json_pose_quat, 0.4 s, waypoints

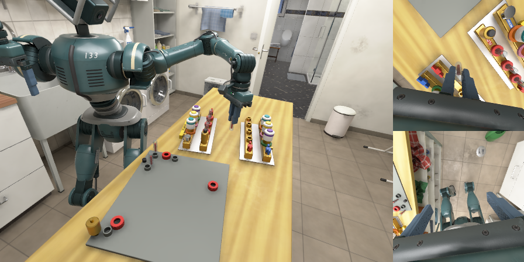R 347 -63 1152, 0 0 -100, 0 -100 0, 110. L 182 600 1024, 0 -1 -100, -88 -48 0, 14. Base. Camera 870 473 1383, -85 -1 -52, -5 100 6
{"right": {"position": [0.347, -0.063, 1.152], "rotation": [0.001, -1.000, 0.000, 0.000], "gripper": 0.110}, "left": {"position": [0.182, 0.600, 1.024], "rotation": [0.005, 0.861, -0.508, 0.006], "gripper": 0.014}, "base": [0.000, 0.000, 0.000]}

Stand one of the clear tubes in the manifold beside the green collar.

{"left": {"position": [0.142, 0.680, 0.994], "rotation": [0.002, 0.861, -0.508, 0.000], "gripper": 0.000}}
